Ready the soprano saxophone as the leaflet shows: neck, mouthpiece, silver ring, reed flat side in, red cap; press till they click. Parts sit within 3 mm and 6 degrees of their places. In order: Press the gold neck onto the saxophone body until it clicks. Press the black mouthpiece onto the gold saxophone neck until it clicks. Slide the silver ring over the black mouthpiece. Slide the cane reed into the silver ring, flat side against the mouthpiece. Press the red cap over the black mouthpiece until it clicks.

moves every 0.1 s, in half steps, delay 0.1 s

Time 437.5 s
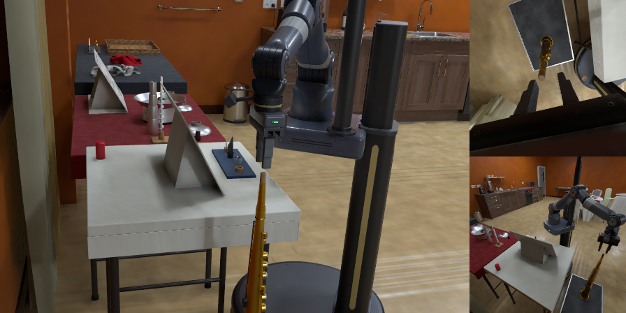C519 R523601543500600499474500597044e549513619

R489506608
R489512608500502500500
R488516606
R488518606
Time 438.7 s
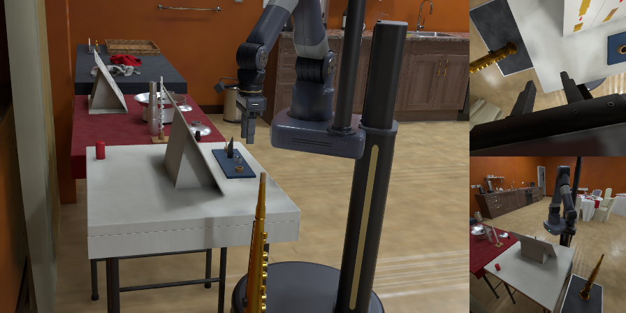C519 R515613611500600500476500597044e547488654

R488518606
R488520604
R490520603
R490518603501502502500
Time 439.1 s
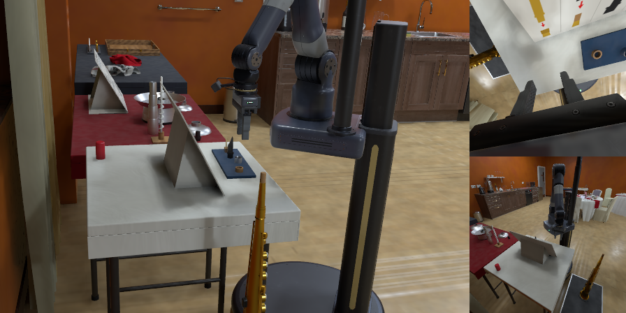C519 R512617634500600500476500597044e545486663

R490518603
R490518605
R490520603
R488520604
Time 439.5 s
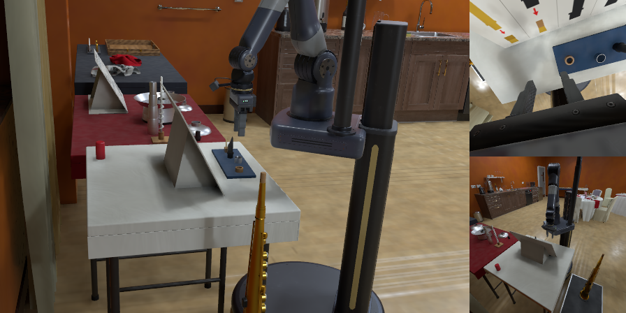C519 R510622657499600499476500597044e541485671

R488520604
R490518603
R490520603502502499500
R488522604
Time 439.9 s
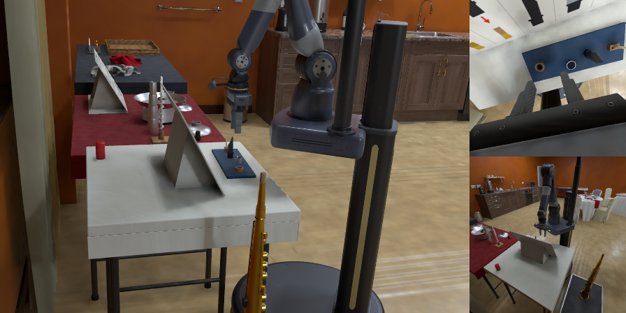C519 R508625676499600500477500597044e534487683

R487522594
R488522583
R493526559
R496526535
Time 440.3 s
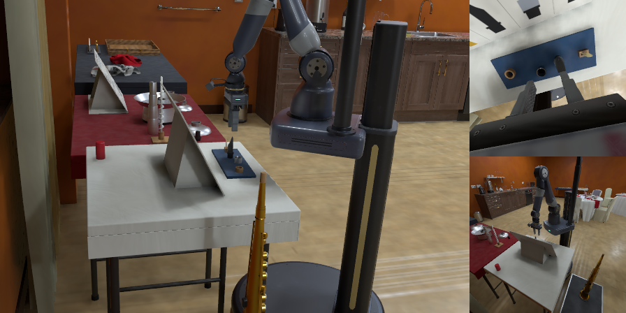C519 R506631697500600500477500597044e527491694

R496516516
hold
R501500502
hold
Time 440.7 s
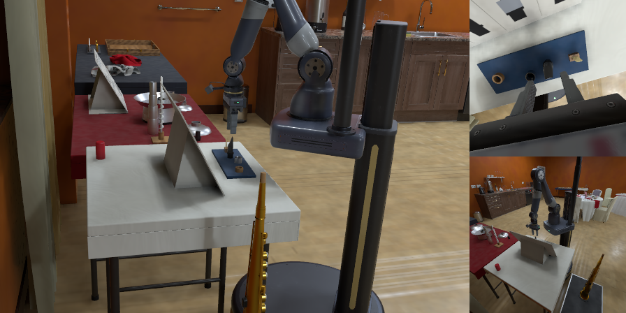C519 R505633699500600500477499597044e524493695

R502502499
R502512499
R501524502
R501536502
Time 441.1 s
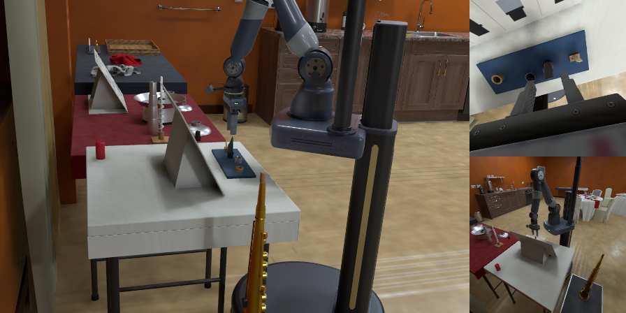C519 R505636699500600501477499597044e521495696

R502544501
R502548501
R501546502
R500538500
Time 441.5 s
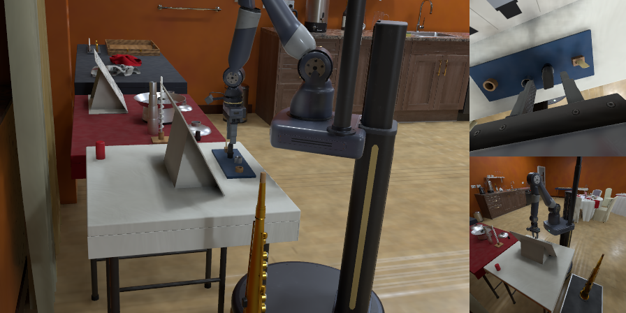C519 R505647699500600501477499597044e511504698

R500528500
R502518499
R502510501
hold
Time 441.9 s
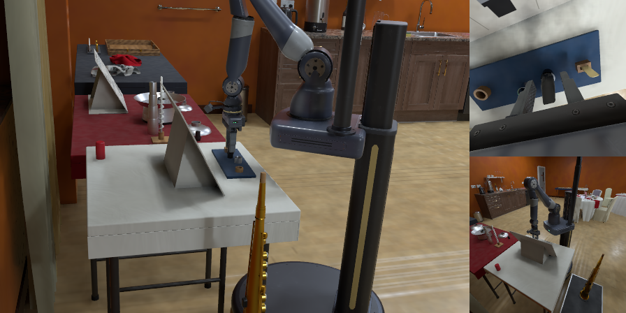C519 R505651699500600501477499597044e506508699

hold
R502500499498500501460
R502500499498500501460
R501500502500500500460
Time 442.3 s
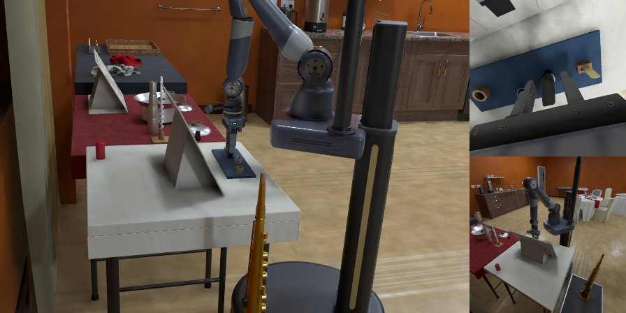C519 R505652699499600500477500597039e506508699

R501498502500500500465
hold
hold
R502500499
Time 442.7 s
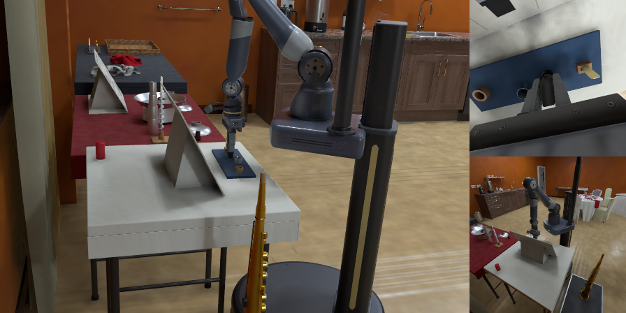C519 R505651699499600500477500597020e506508699

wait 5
R502498499
hold
hold
R502500499
hold
R502496499
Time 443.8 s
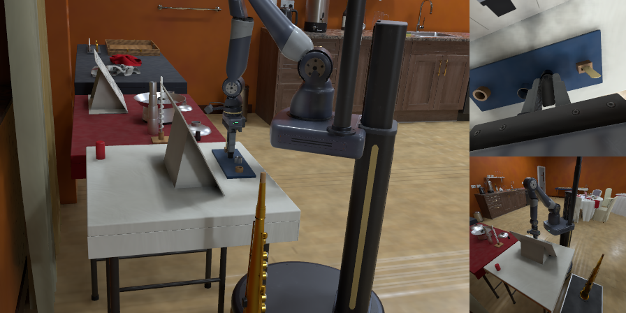C519 R505651699499600500477500597020e506508699

R502476499
R503452497
R504434480
R506426458
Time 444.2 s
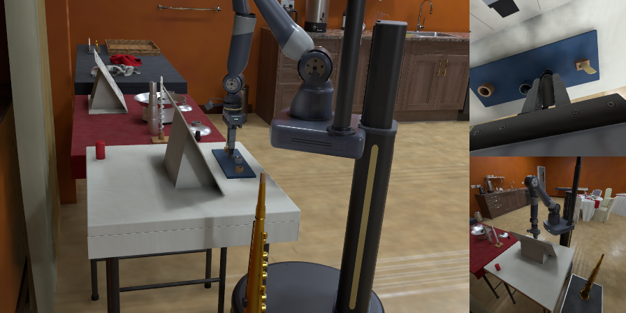C519 R506645698499600500477500597020e515500696

R509438433
R511454411500500500500
R513466398
R514472395
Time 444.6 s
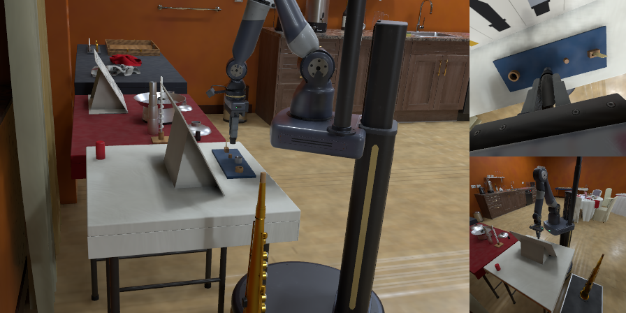C519 R508631679499600501477499597020e528490681

R512474396
R512474394
R512474394
R512474394498498501500
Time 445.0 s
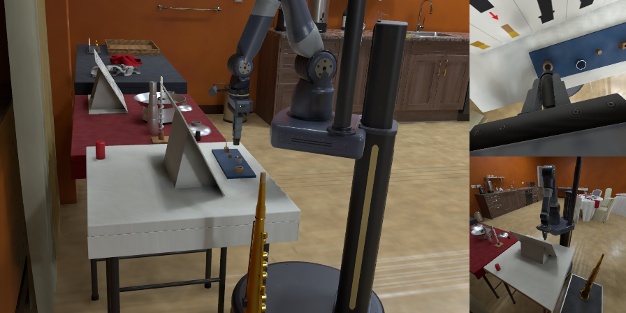C519 R510626658499600501477499597020e537488668

R512476396
R512474394
R510474395
R510474395
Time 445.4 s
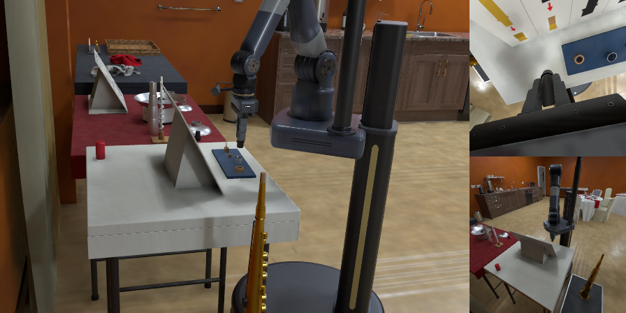C519 R513620632499600500477499597020e544487660

R512474394
R512474396
R512474394
R510474397499498498500
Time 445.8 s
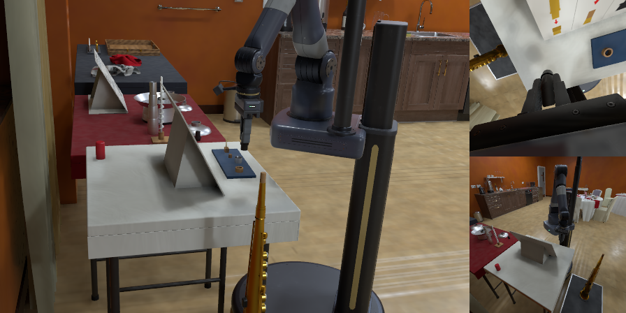C519 R516614609499600500477500597020e547489651

R510474397
R510474397
R512474396
R512474396
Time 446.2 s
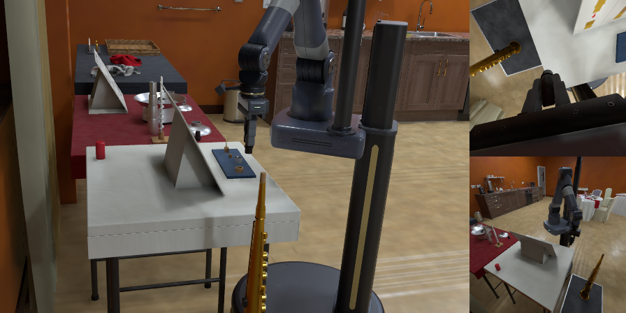C519 R518609589500600500476500597020e549494642

R512474396
R512474396
R512474396
R512474396498498501500
